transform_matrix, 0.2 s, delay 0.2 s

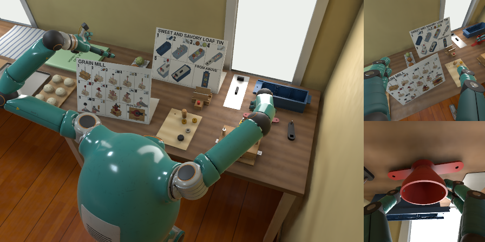R 715 -274 70, 44 7 -90, -15 99 0, 75, tips 0 -48 146, 12 43 147, -12 44 147. L 342 365 512, 79 -7 -61, -22 -96 -18, 126, tips 0 75 145, 12 -74 147, -12 -74 147. Base. Camera -409 -516 1338, 53 35 -77, 51 -86 -4
right matrix: -0.886 -0.152 0.437 0.715 -0.137 0.988 0.067 -0.274 -0.443 0.000 -0.897 0.070; gripper: 0.075; thumb: 0.000 -0.048 0.146; index: 0.012 0.043 0.147; middle: -0.012 0.044 0.147
left matrix: 0.575 -0.224 0.787 0.342 -0.280 -0.958 -0.068 0.365 0.769 -0.181 -0.613 0.512; gripper: 0.126; thumb: 0.000 0.075 0.145; index: 0.012 -0.074 0.147; middle: -0.012 -0.074 0.147
base: 0.000 0.000 0.000

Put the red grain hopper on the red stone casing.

right matrix: -0.886 -0.152 0.438 0.715 -0.136 0.988 0.068 -0.274 -0.444 0.000 -0.896 0.103; gripper: 0.060; thumb: 0.000 -0.030 0.144; index: 0.012 0.028 0.145; middle: -0.012 0.029 0.145
left matrix: 0.574 -0.224 0.788 0.341 -0.278 -0.958 -0.070 0.365 0.770 -0.179 -0.612 0.512
